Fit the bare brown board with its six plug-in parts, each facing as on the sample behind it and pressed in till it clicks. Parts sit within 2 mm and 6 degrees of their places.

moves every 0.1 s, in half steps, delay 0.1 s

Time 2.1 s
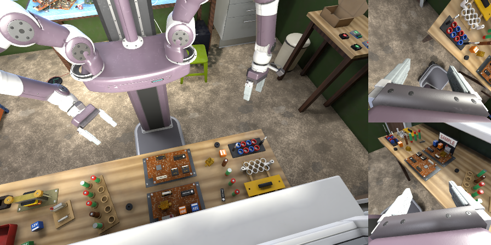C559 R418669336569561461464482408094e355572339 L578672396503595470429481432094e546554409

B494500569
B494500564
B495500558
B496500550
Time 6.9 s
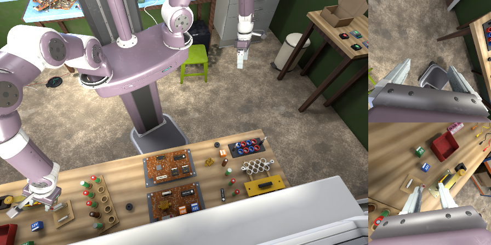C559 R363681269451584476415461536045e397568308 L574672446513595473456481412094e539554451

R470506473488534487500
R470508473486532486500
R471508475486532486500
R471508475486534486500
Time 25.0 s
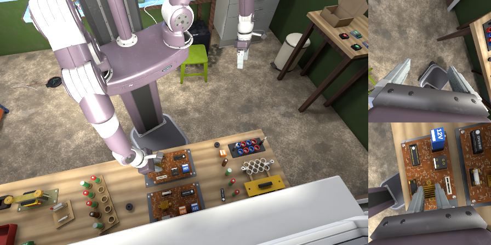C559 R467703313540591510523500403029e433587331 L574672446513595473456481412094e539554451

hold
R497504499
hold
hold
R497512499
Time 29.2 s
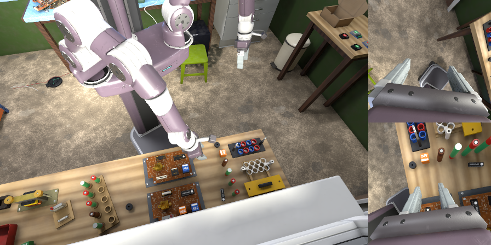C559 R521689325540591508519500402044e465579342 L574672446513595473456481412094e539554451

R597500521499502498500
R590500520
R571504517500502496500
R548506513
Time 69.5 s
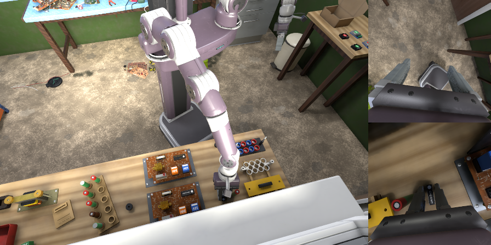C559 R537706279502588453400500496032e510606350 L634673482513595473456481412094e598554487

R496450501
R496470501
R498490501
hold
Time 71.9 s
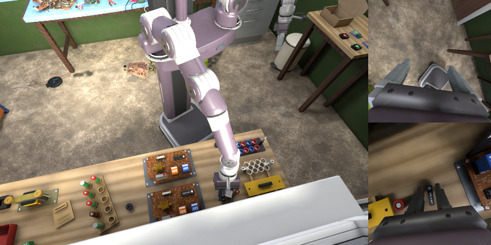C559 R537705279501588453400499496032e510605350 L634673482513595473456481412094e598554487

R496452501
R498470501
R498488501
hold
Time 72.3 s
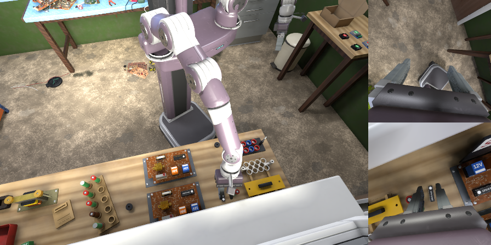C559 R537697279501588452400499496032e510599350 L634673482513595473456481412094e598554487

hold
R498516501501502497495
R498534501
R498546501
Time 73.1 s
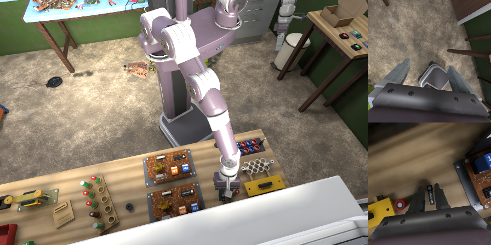C559 R537708279501588453400500497027e510609350 L634673482513595473456481412094e598554487

hold
hold
hold
R497506499500500500500
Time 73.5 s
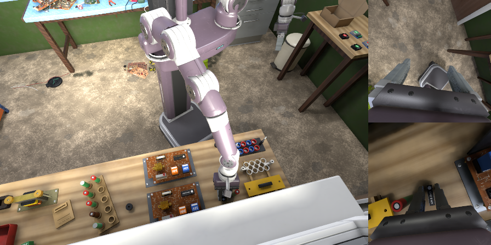C559 R537709279502588453400500497027e510611350 L634673482513595473456481412094e598554487

R497508499
hold
hold
R496498500
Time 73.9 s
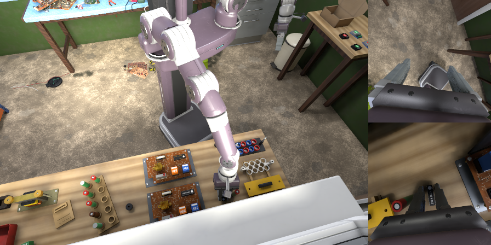C559 R537710279502589454400501497027e510611349 L634673482513595473456481412094e598555487

R496490500
R497488499
hold
hold
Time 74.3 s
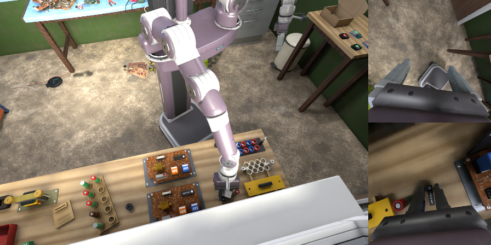C559 R537708279502589453400500497027e510609350 L634673482513595473456481412094e598554487

hold
R497474499498500501505
R498452501
R498444501500500500500
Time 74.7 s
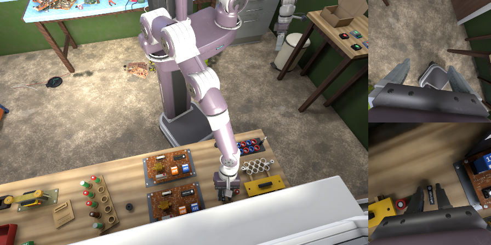C559 R537705279501588453400500497032e510608350 L634673482513595473456481412094e598554487

R496452501
R496470501
R498488501
R498498501
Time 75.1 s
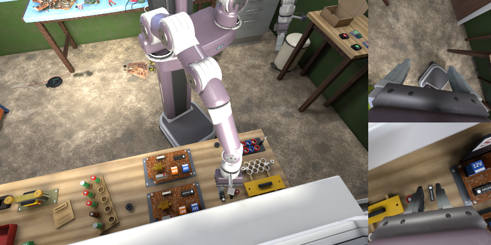C559 R537697279501588453400500497032e510598350 L634673482513595473456481412094e598554487

hold
R498502501500500500495
R498514501
R498532501e499538503 Le502500499
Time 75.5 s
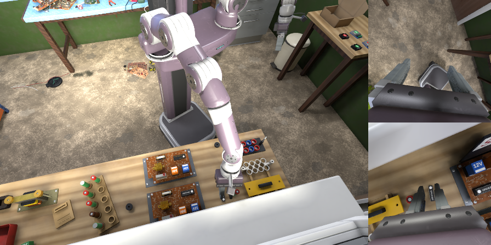C559 R537698279501588453400500497027e510600350 L634673482513595473456481412094e598554487

R498544501
R496548501502498499500
R498538501
R498526501
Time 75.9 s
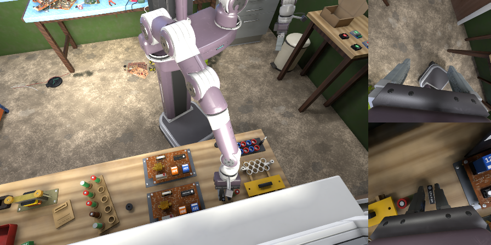C559 R537707279501589454400500496027e510607350 L634672482513595473456481412094e598554487

R498512501
R498502501
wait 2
R498504501
R498506501
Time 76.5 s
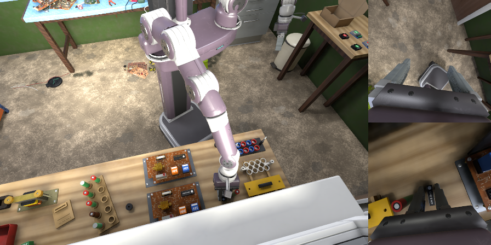C559 R537709279502589454400500496027e510611350 L634673482513595473456481412094e598554487

hold
hold
R496498500498502501500
R496488500496502501500
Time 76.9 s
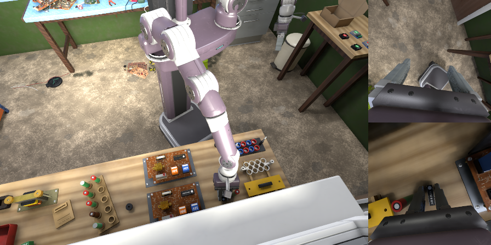C559 R537710279502589454400500496027e510611350 L634673482513595473456481412094e598554487

hold
R498492501
hold
hold
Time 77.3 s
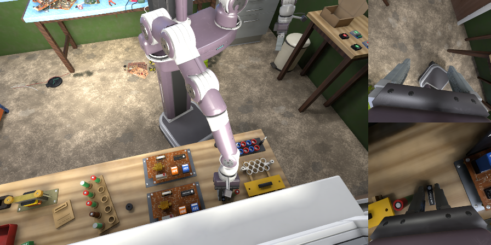C559 R537708279501588453400500497027e510610350 L634673482513595473456481412094e598554487

R498474501500500500505
R498452501
R498442501
R496450501
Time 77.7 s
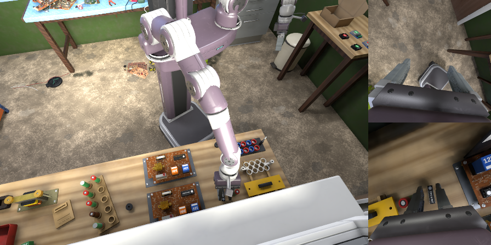C559 R537702279501588453400500496032e510602350 L634673482513595473456481412094e598554487

R498470501
R498490501
hold
hold
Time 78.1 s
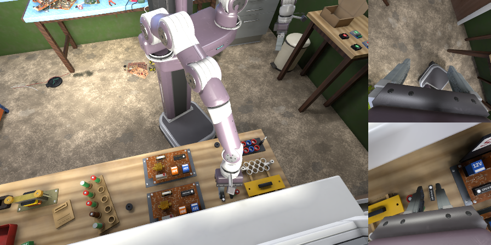C559 R537697279501588453400500497032e510599350 L634673482513595473456481412094e598554487

R497516503504500500492
R498534505509500501500
R498548505508500499500
R497548503506500500500
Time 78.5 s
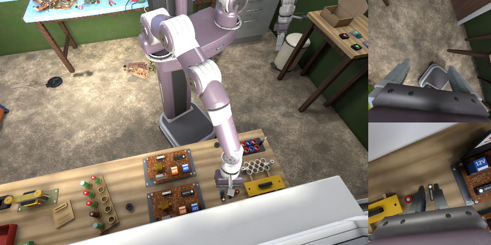C559 R537701280501590456400499497024e510602349 L634673482513595473456481412094e598554487

R497540503504500499500
R497526503
R498512501
hold
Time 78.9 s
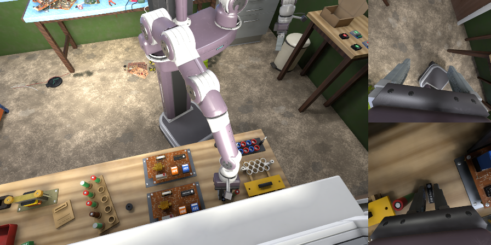C559 R537709280501591459400500497024e510610348 L634673482513595473456481412094e598554487

hold
hold
R498498501500500500476
hold
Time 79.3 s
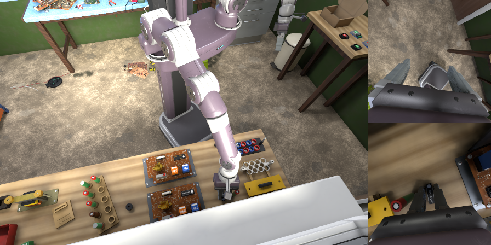C559 R537710280501591458400500497023e510610349 L634673482513595473456481412094e598554487

hold
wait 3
R498472501
R498446501500498500500
R494436502498488505500
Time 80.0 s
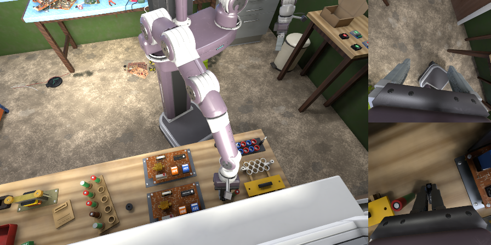C559 R537706280502591458400500496015e510605348 L634673482513595473456481412094e598554487

R491442506496476510500
R489450509496468510500
R482458514496464510500
R475466519494464513500
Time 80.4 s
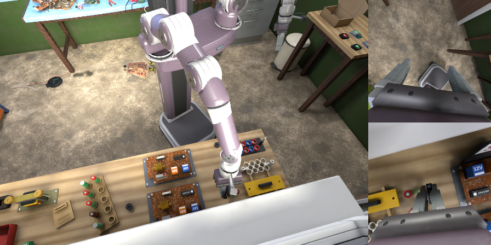C559 R535695281504590456403493478015e508592349 L634673482513595473456481412094e598554487

R471470525496464512500
R466476529498462512500
R464482529498462512500
R461488533498462512500
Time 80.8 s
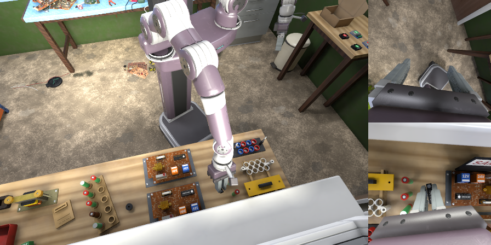C559 R529689287508589455413484453015e504583352 L634673482513595473456481412094e598554487

R462490535500462511500
R460492535502464510500
R459496538501464508500
R457498539503462507500
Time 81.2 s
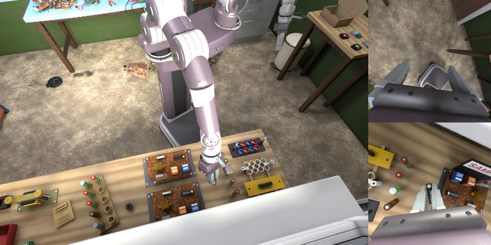C559 R522687294513589457431477431015e497578356 L634673482513595473456481412094e598554487

R457498539505462507500
R458500541507462506500
R457502543509462505500
R457502543510462503500
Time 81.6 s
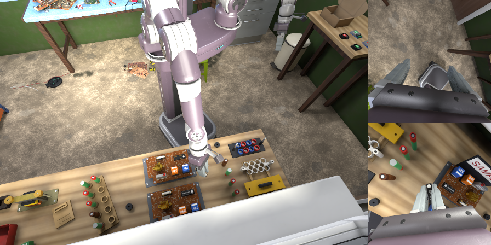C559 R514687301519591464452477416015e491575356 L634673482513595473456481412094e598554487

R457502543512462502500
R455504544511462500500
R453506545512464497500
R456508546513464495500
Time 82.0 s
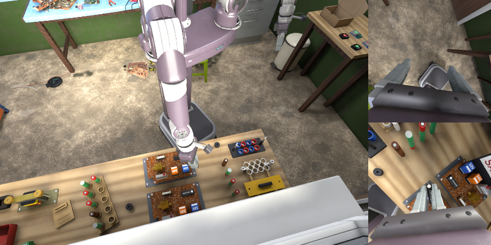C559 R504688312528594478481483403015e482570352 L634673482513595473456481412094e598554487

R458512545515464494500
R460518544514464492500
R463524541516466491500
R470534534515468490500
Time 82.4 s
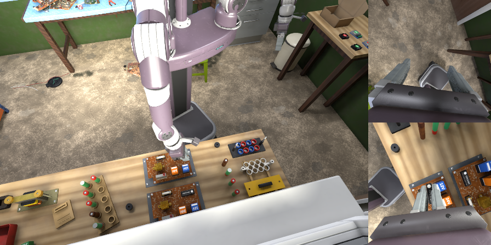C559 R496691321536593496507493400015e473573347 L633672482513595473456481412094e598554487

R477542524511472491500
R486546514506482493500
R496542506
R499526503
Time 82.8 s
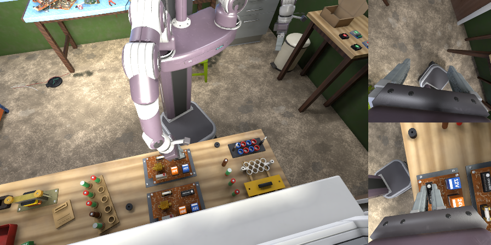C559 R492699326541591510523500403015e469581343 L633672482513595473456481412094e598554487

hold
hold
hold
hold
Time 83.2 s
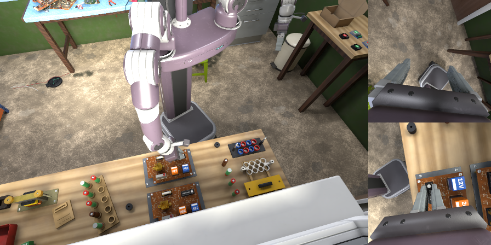C559 R492702326541591510523500403015e469584342 L633672482513595473456481412094e598554487

R500500500501500502500
R500502500
R500508500
R500512500
